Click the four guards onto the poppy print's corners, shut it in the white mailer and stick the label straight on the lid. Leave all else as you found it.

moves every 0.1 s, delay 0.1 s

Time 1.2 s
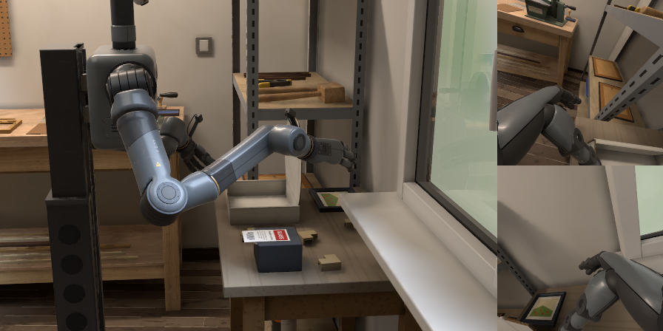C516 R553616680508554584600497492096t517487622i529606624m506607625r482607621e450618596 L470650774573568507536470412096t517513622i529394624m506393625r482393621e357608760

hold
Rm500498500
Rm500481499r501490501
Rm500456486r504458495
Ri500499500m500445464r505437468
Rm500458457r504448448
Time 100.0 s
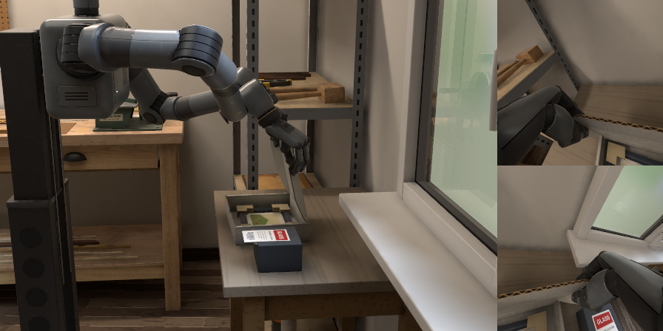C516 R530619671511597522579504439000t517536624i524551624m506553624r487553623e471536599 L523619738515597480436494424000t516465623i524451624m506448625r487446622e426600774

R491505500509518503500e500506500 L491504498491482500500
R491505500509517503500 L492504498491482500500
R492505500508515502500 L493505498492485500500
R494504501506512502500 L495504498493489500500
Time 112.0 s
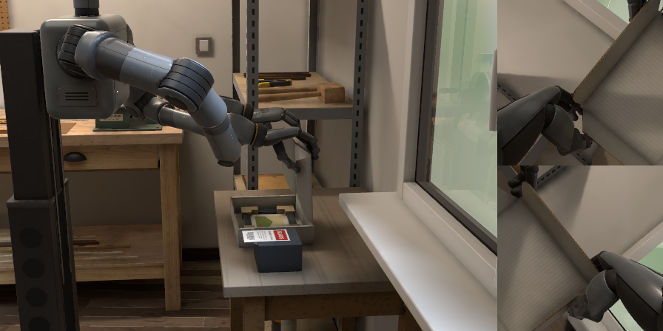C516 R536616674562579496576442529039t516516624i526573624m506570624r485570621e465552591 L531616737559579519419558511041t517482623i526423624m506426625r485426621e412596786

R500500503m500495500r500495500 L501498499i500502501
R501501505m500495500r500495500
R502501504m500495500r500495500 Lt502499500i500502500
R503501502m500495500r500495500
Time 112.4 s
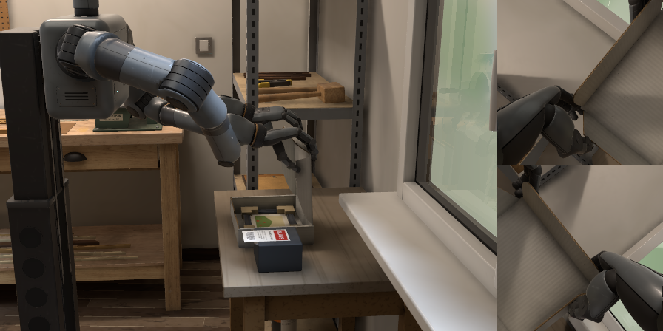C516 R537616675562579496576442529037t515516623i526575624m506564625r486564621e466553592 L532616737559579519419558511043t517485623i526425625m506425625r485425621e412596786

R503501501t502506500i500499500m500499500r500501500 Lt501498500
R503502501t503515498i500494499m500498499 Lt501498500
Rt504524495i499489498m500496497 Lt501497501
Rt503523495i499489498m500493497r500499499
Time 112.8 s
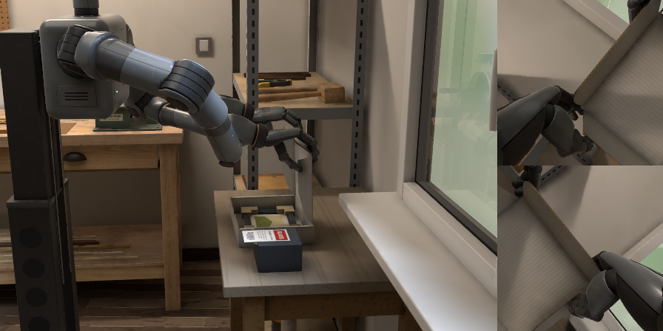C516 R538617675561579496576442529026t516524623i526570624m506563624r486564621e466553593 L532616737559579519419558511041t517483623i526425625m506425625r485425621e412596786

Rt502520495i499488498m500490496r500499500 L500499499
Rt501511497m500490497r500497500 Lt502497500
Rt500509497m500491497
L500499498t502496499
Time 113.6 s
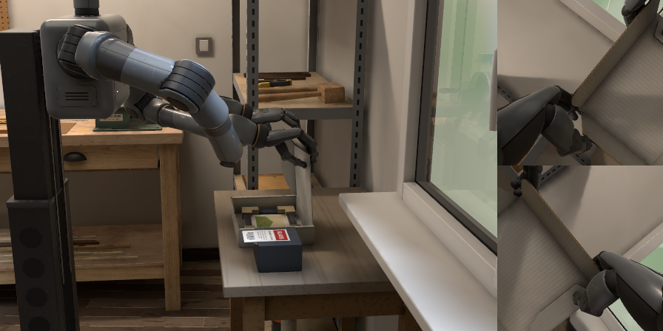C516 R538617675561579496576442529005t516536621i525559622m506555624r487557621e466553593 L530616734559579519419558511040t516482623i526425625m506425625r485425621e412598784

Rt501514496i500493498m500490496r500497500 L497499491t503497500
Rt501515495i500492498m500490496r500497500
R500501500m500489496
hold
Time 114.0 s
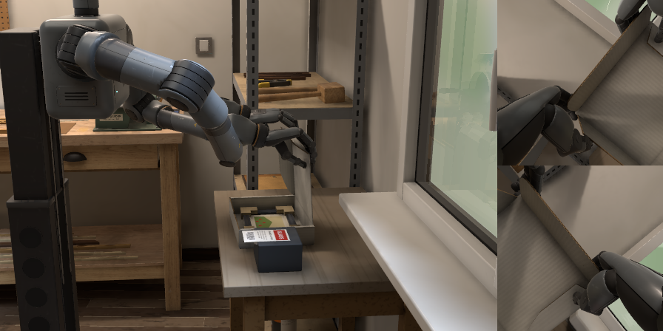C516 R538616676561579496576442529004t515536622i525559623m506554624r487555621e466553593 L529616732559579519419558511040t517482623i526425625m506425625r485425621e412598783

Rt502516495m500489495r500496498 L500498497t502495500i500504500m500503500r500503500
L501497490t500495500i499506500m500506500r500505500
L501497484500501500500i500501500
L501498484t501495500m500506500r500505500e508502495
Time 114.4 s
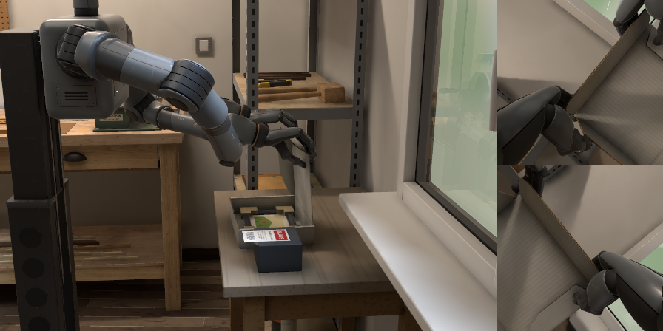C516 R537616676561579496576442529004t515535622i525558623m506553625r487553621e466553592 L529616728559579518419558511036t515482624i526428625m506430625r485429621e413599782

L502500486t502494500m500506500r500505500
L503501490m500506500r500505500
L503500493t503494499i500504499m500501499r500504500
L503501496t503486497i499509498m500502498
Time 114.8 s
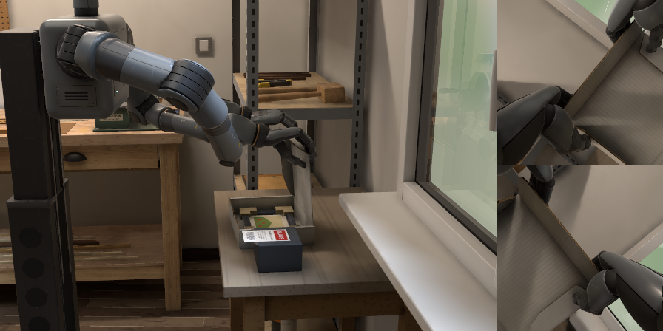C516 R537616675561579496576442529004t515535622i525558623m506553625r487553621e466553592 L529616725559579519419558512032t514479624i526427625m506435625r486435621e416600780

L504501498t504477494i499513497m500504497
L504500499t504477494i499511498m500506498
L503501499t503480495i499510498m500507498r500501500
Lt502486496i499510498m500508498r500503500
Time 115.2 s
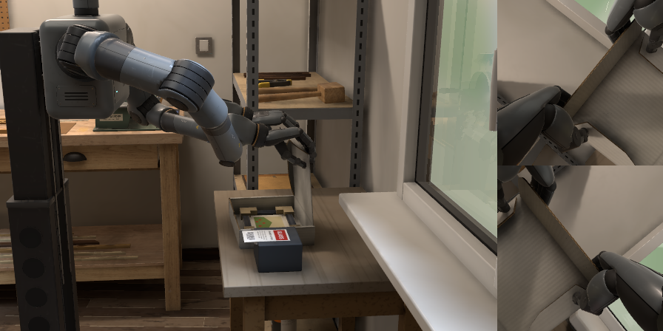C516 R537616675561579496576442529004t515535622i525558623m506553625r487553621e466553592 L531616724559579518419558512011t517465621i525436623m506438623r486436621e416600779

Li499510497m500508498r500504500
Rt501517494i500495498m500489494 Lt501490497i499510497m500507498r500505500
Lt500490497i499509498m500506499r500504500
Lt500490497m500505499r500503500
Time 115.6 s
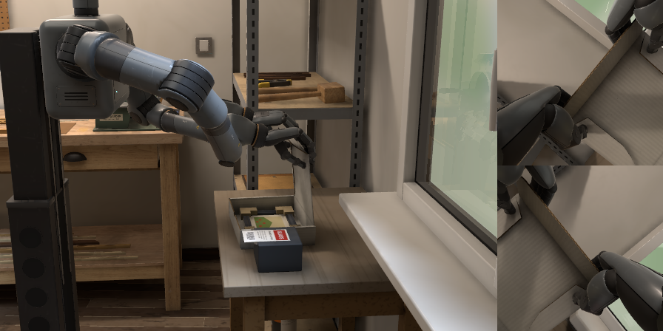C516 R537616675561579496576442529004t515535622i524557623m506553625r487553621e466553592 L531616724559579518419558512004t517462621i525440622m506443622r486440621e417600779

Lt500489497i499509498m500506499r500503500
Lt500488496i499510497m500507498
Lt500487496r500503500
L501501501t500486495i499511496m500507497
Lm500507497r500502500
R500501500 L499502501500500499500
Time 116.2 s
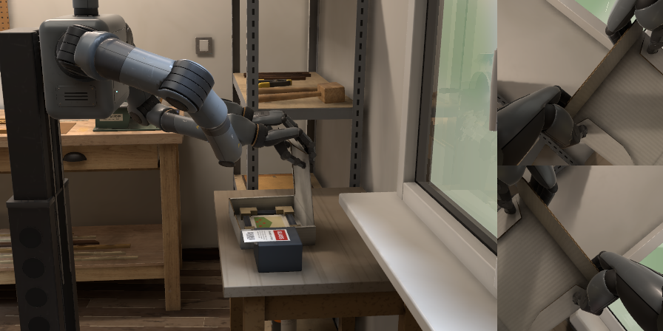C516 R537616675561579496576442529004t515535622i524557623m506553625r487553621e466553592 L531616724559579518419558511003t516462621i525441623m506444624r487445621e417600779

R491504499500501497500 L490504500501501497500
R482507497500501494500e497509499 L480507499502501495500
R477510497499501492500e497511500 L476510498502500493500
R477512497499500491500t501516494i500496499m500489493e496515501 L477512498503500491500
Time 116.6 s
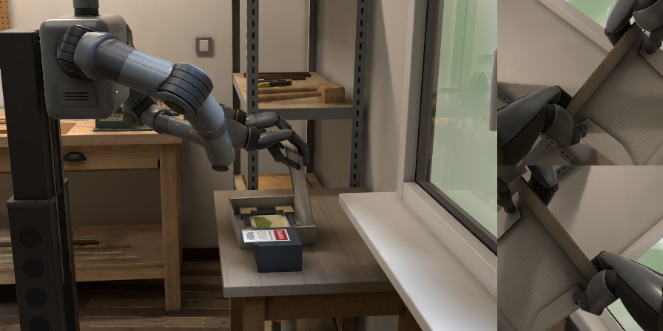C516 R530618675567574495572437529003t515535622i524557622m506553625r487553620e465556592 L523618723564574519423563513002t516462621i525441623m506444624r487446621e409601780

R478515498499499490500e495518502 L478515499504501490500
R479517498499499489500e495520504 L479517499504501489500t499487495i499511496m500507497r500501500
R480518498499500488500e496521507 L480519499503501489500
R481520499499500488500e496522509 L482520500503501489500
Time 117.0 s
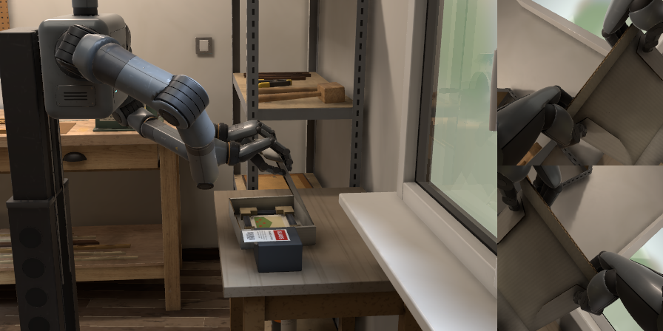C516 R520623673579561495560426530002t514536622i524557623m506553624r487553620e463563593 L513623722576561522435574517001t515461621i525441623m506445623r487446621e401601781

R483521501500500489500t501514496m500488494 L484522501504500489500
R485522501500500489500 L484522501504500489500
R484521502499500488500t501516495i500494499m500487494 L484521502504501489500
R483521504499500488500 L484521504504501489500
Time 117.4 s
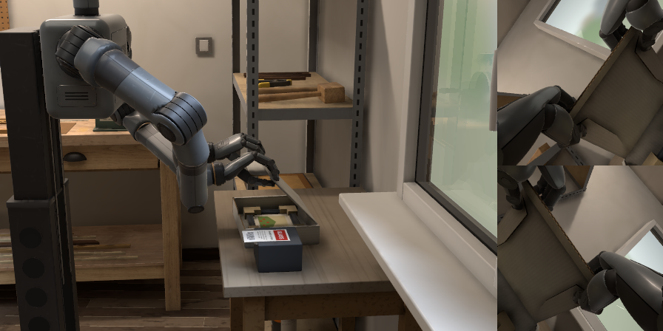C516 R513631674588547494546417531002t515536622i524557623m506552624r487551620e460574598 L506631722585546524449583521001t515462621i525442623m506446623r487447621e399600782

R484522507499500488500 L485521507503500489500
R485522509499500489500 L485521508503500489500
R487522510500500491500e484529518 L486521509503500491500t498486495i499511496
R488521510500500493500e480529514 L489520509502500494500
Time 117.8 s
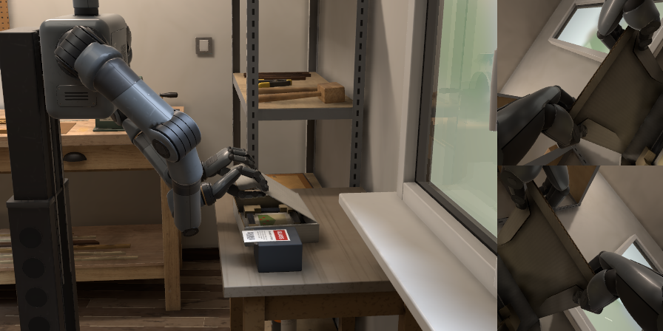C516 R507639678595531494531411532002t515536622i524557624m506552624r487551619e455586607 L500639726592531525463590525001t515462622i525442623m506446623r487447621e399601781

R492513509500500496500e485520509 L493512508502500497500
R497505508e492509505 L497504506
Re497503502 L499501504
hold
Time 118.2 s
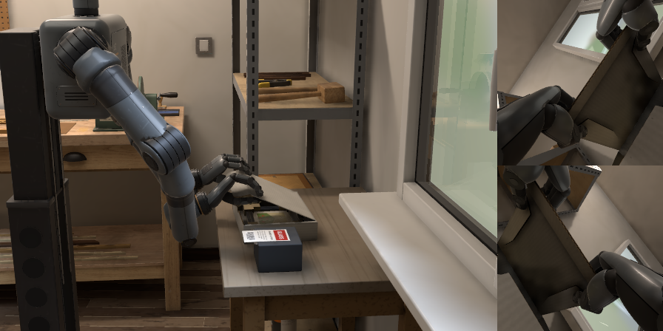C516 R505642680596527494527409532002t515536623i524557624m506551624r487551619e451592610 L498642729593527526466590526001t515463622i524442623m506447623r487447621e400601781

hold
Rt499516494i500494498
R500500500500500500500 Lt497484494m500504499r500501500
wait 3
R500500500500500500500
hold
hold
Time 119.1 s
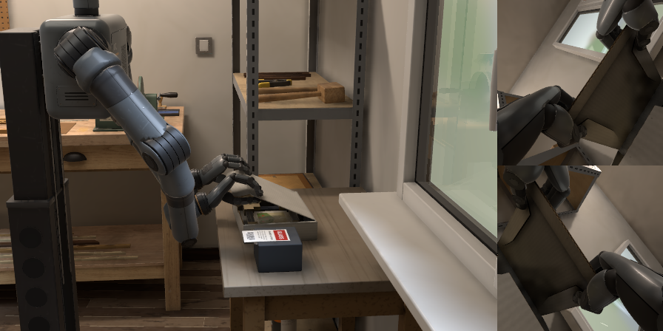C516 R505642680596526494527409532002t515536623i524557624m506551624r487551619e451592610 L498642729593528526466590526001t514463622i525442623m506447624r487448621e399601781

hold
Rt499515494i500495498m500489494 Lt498486494
Rt499507498i500497499m500495498 L501500500t499493498i500505499m500502499
R500501502499500501500t500499500i500501500m500499500 Lt500501500i500499500m500499500
Rm500501500r500501500 Lr500499500
Rt500499500i500502500m500502500r500502500 L501500499t500501500i500498500m500498500r500498500
R501501501500500501500t500499500i500502500m500502499r500503500 L501500499500500500500t500501500i500498500m500498500r500497500
Rt500498500i500502500m500502499r500504500 Lt500501500i500498500m500497500r500496500
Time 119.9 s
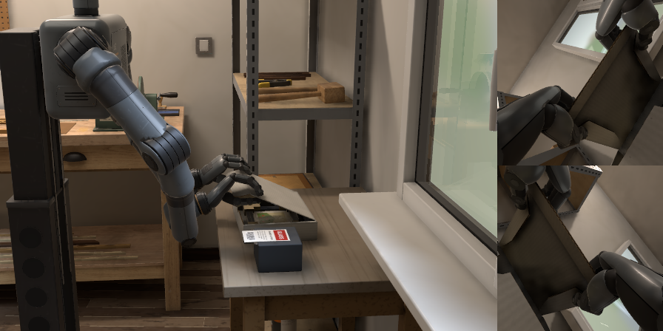C516 R505642681596527494527410533008t514532623i525560624m506554625r487551619e451592610 L498642729593528526466590526007t514466623i525440624m506445624r487447621e399601781

Rt502492500i501509500m500512499r499514501 Lt501507500i501491500m500487500r499487500
Rt503485500i502517500m500520500r498519501 Lt503508500i501489501m500486500
Rt504483499i502520499m500518499r499515501 L500500500t504508500i501489500m500490500r499491500
Rt503485499i502516499m500512500r499511501 Lt504506500i501492500m500497500r500495500
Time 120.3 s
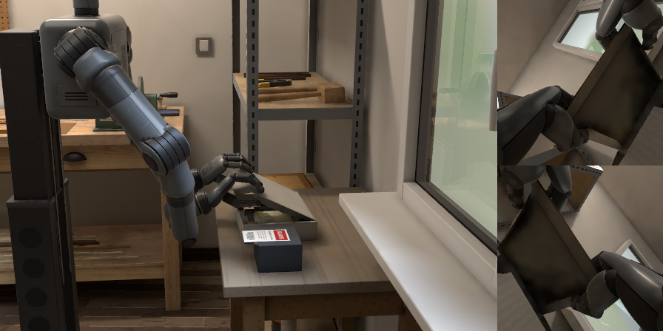C516 R505643681596528494528410533035t516520623i526574624m506570624r486568620e451592610 L498642728593528526466590526028t515475623i526428625m506432624r486435621e400601781

Rt502492499i500502500m500503500r499506501 Lm500501500
Rt500502501i499494501 Lt500493500i500502500m500501500r500501500
Rt499507501r500502500 Lt499485498i499507499m500502499
Lt500481496i499510499m500504499
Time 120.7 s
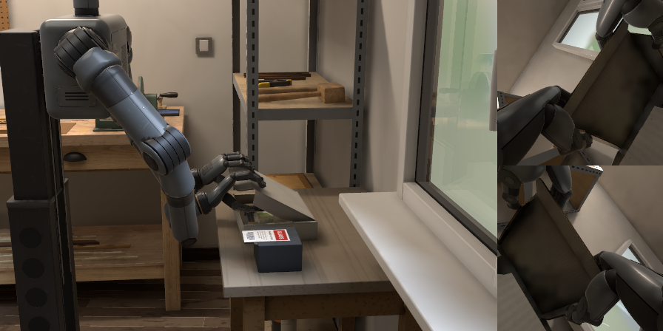C516 R505643681596528494528410533049t518512623i526579625m506577624r485576621e451592610 L498642729593528526466590526033t517477623i526424624m506430625r486432621e399601781

Lt501482495i499512498m500506498
Ri500499500 Li499512498m500506498
Lt500494499m500505499
Lt499500501i500504500m500502500r500501500
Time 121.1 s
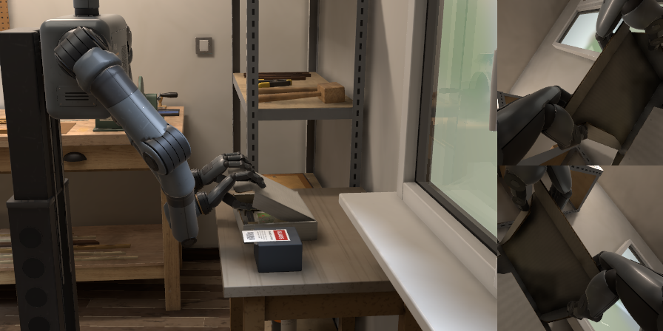C516 R505643681596528494528410532043t517517624i526576625m506576624r485576621e451592610 L498642728593528526466590526012t517462620i526431624m506435623r486434621e400601781

Lt499502501i500502500m500499501r500502500
Lt499502501r500503500
L500501501t499503501i500501500
R499501500 Lt499503501i500501500m500499501
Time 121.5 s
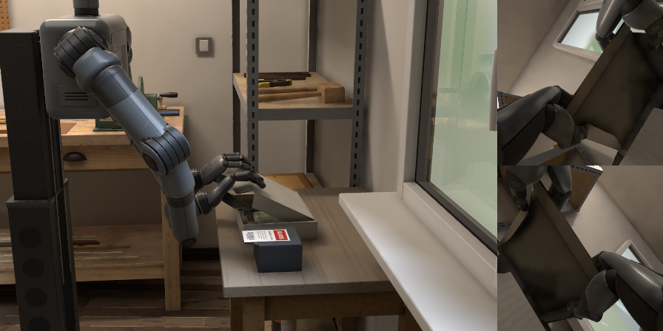C516 R505643681596528494528410532043t517517624i526576625m506576624r485576621e451592610 L498642728593528526466590526015t516465622i526431624m506435624r486436621e399601781

R499502497 L499502503
R499503493 L498503506i500501500
R500503491 L497503509t501500500
R500502490 L497503510t501500500
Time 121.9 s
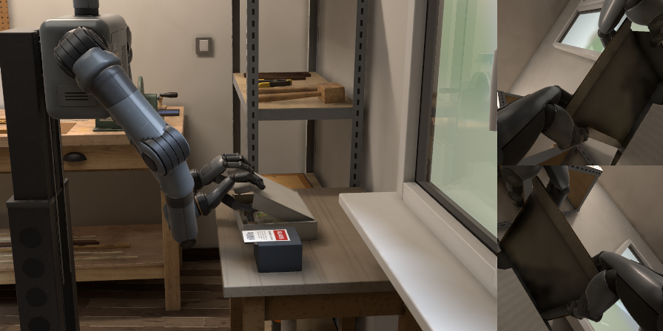C516 R504644679596528494528410532042t517517624i526576625m506576624r485576621e450592608 L497643730593528526466590526021t515468623i526429625m506433625r486437621e399600782

R499502489 L497503510i500502500
R499503488t499500500 L497502511m500499500
R500503485 L498501508t501500500i500501500
R501503483 Lt501506501i500503500m500498500r500495500
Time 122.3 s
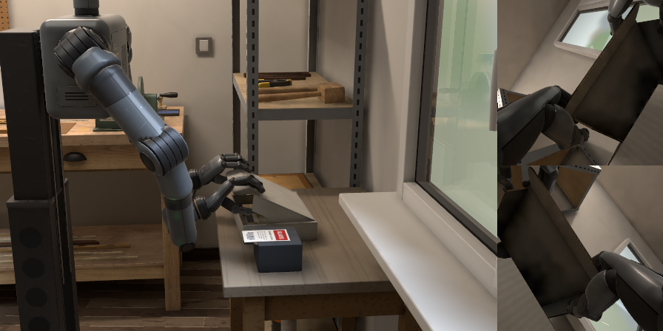C516 R504645674596528494528410532040t519519623i526576625m506576624r485576621e450591605 L496644735593528526466590526021t516469623i526429625m506433625r486437621e398599784

R500496484500500501500t497497500 Li500503500
R497485486500500503500 L500500499
R495476489499501509500e508475474 Lr500498500
R494472492499501518500t498498500e509466468
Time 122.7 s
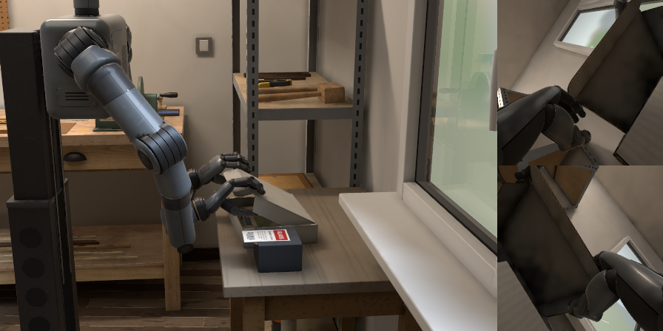C516 R503641668595532494532411532042t517518624i526576625m506576624r485576621e451584596 L496644735593528526466590526026t517474624i525432625m506432625r486432621e398599784

R494474496499500524500e505465468
R496479501500500526500e503469473 Li500499500
R496484509500500526500t499500500e504476484
R497488518500500526500t501501500e506482493
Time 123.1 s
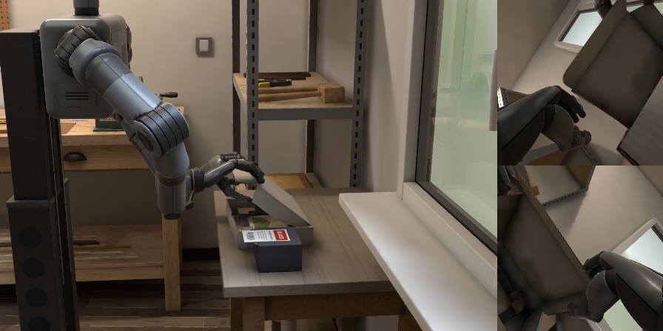C516 R501632667577564493562429532044t515516624i526576625m506576624r485576621e453571585 L496644735593528526466590526026t517474624i525432625m506432625r485431621e398599784

R498492526500500526500e509489504
R498496533499500526500e513495513
R497498537500500526500e517497521
R495499539500500526500e518498525
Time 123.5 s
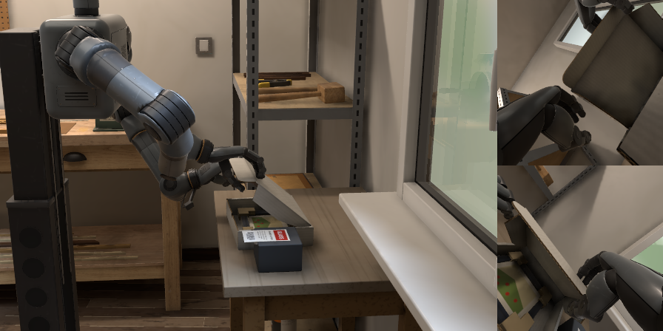C516 R499629677550586493583454532043t516517624i526576625m506576624r485576621e457568587 L496644735593528526466590526026t517474624i526431625m506432625r485431621e398599784

R495498529500499519500e513499520
R497500514500499509500t501503500r500498500e506499509
Rt501509499i500494499m500498500r500495500
R500501500t501516498i499490499m500497500
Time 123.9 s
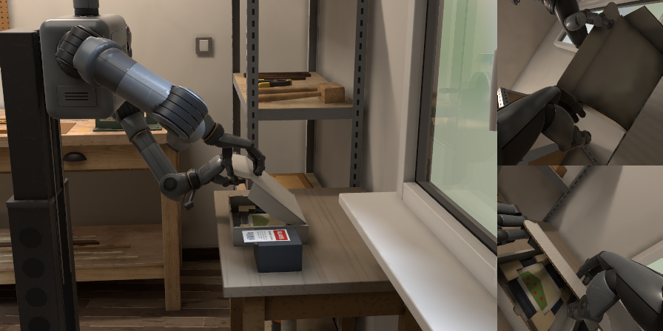C516 R497629689525597494592478533047t517514624i527579625m506576624r485575621e462567595 L496644735593528526466590526026t517474624i525432625m506432625r485431621e398599784

Rt501521497i499487498m500495499
R500501500500500500500t501516498
Rt500508499i499488498r500498500
Rt499500500i499492499m500499500
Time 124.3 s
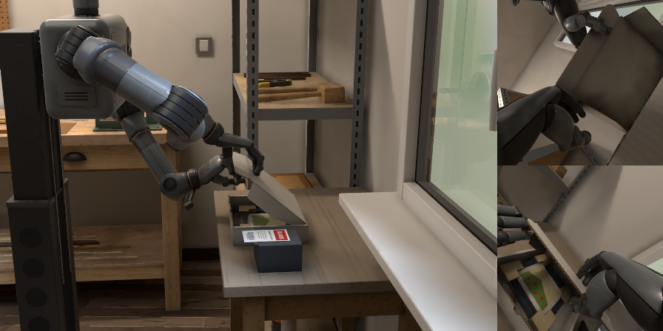C516 R497629689526596495592477532031t518528622i526577625m506573624r485571621e462567595 L496644735593528526466590526026t517474624i525432625m506432625r485431621e398599784

R499502504500500504500t499496501i500494500
R494501520501500514500t499495501i500496500m500501501
R490502535501500522500t499496501i500497500
R491510537501500521500t500498500m500502500e512503530
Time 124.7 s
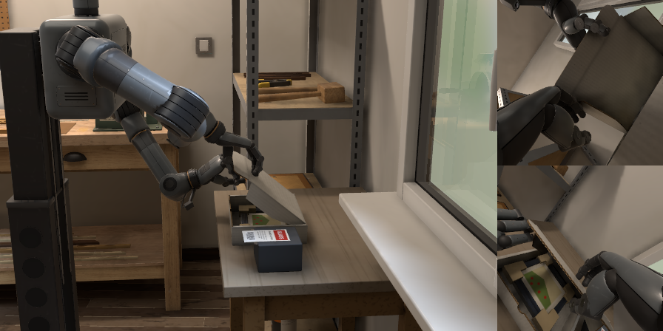C516 R495629694513599496594489532037t516521623i526577625m506573624r485570621e465568601 L496644735593527526466590526026t517474624i525433625m506432625r485431621e398599784

R494518529501499517500t501500500i500497500 L501497504i500498500
R498523515501499510500t501500500 L502488511501502502500
R499522504 L504478514502505507500i500497500m500494501
R498517499t500501500 L510469507503510514500m500490502
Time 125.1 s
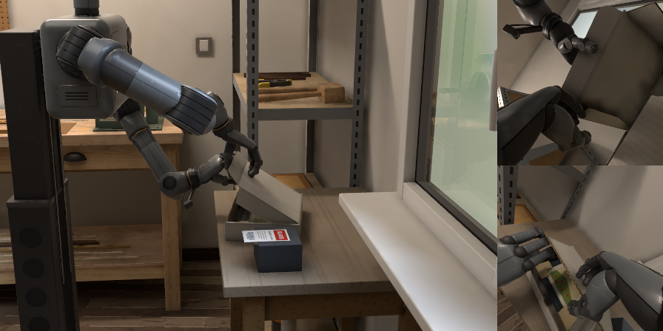C516 R494634705495600499595505532043t517519623i527583625m506575624r485570621e466570607 L496642738592530524464589528022t517474624i525433624m506439623r485431621e397594790

R497510498t500505499i499488499r499506500 L514466496504514519500m500489502
Rt500509499i499486499m500498500 L517468488505516521500i500495501m500490502
Rt500509499i499486499 L517475485505516520500i501492502m500496501
Rt500494501i499494500m500502501r500502500 L512486490503510511500i501489502m500502500
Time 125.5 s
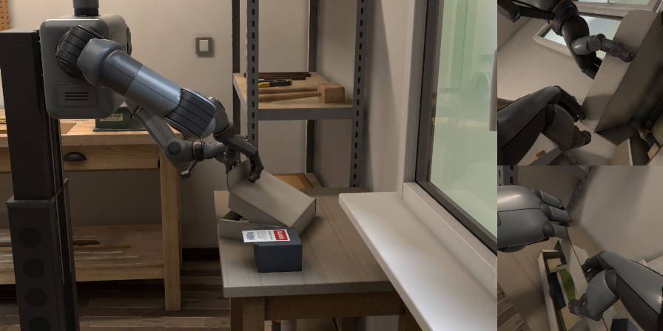C516 R494636705495600499595505532035t517525623i527579625m506574624r485575621e466571608 L501630736584554509448574543025t517475624i525438623m506427625r485431621e400577803

Rm500503500 Li501488503m500504500
Ri500498499 Li501488503
R500502499499500501500m500501500 Li500496501
Rt499499500i500497499 Li500504499
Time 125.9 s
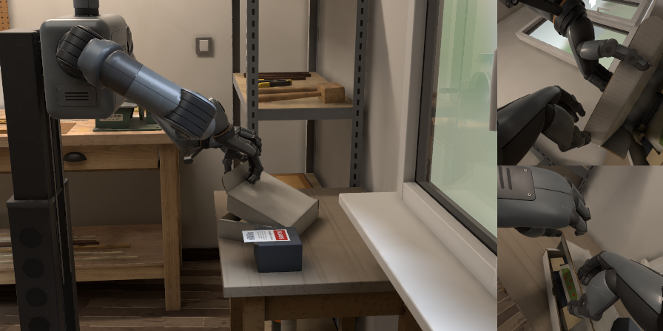C516 R493637705494600499594506532042t518518624i526577625m506576624r485576621e466571608 L503629734580559505446570547030t517475624i526426626m506431625r485431621e401575804

hold
R500500499500500500500 L505499496501503504500t500500499i500504499
R500501499 L514498489503511512500
L522501484505517517500
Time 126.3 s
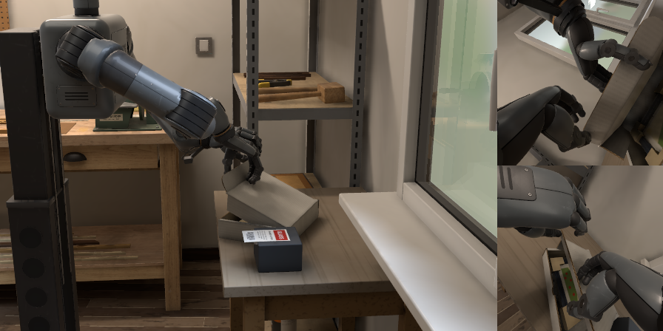C516 R493637705494600498595506532043t517517624i526576624m506576625r485576621e466571608 L504629733578563503444566550029t517477624i526431625m506431625r485431621e404573805

R500502499 L528509482506519518500
Ri500497501 L533516481506520517500t501494499
L535519483506518516500e524532479
R498501501500499501500 L535520485506516514500t502491499e523540471
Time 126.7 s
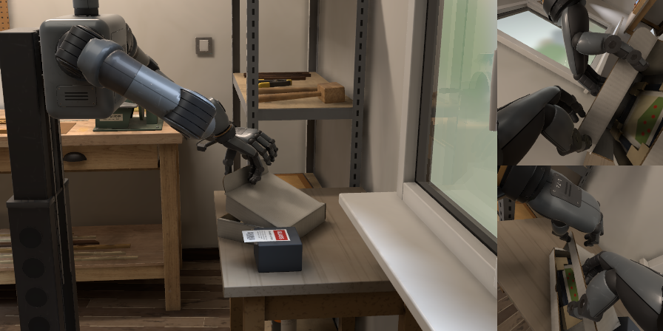C516 R494637704494600498595506531045t517517624i527580625m506576625r485576621e466571607 L514633726560579491446549569033t516481624i525431624m506431625r485431621e414572804

Ri499489499 L540522484506517512500t502488499
Ri499485499 L552524481506518511500t502485499
Ri498481498 L558525479507516509500t500482498
Rt496500500i498477498 L558523481507514506500t499482498
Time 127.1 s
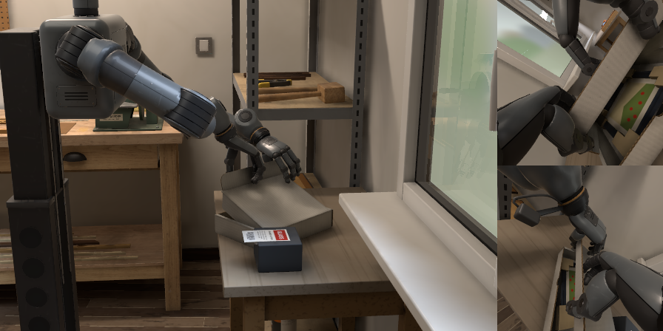C516 R496637704495600497596506529049t522517624i527589625m506576625r485576621e466571608 L533646719538592487459529587035t520482624i526430625m506431625r485431621e436587784

Rt493499500i497472498 L550525487507511504500t496481498
Rt488496500i497469497 L542530491508508503500t492484499i499513499
Rt483495500i497468496 L534535494509506503500t487486499i498522499
Rt479494500i497467495 L521540496510503503500t485488499i497530498
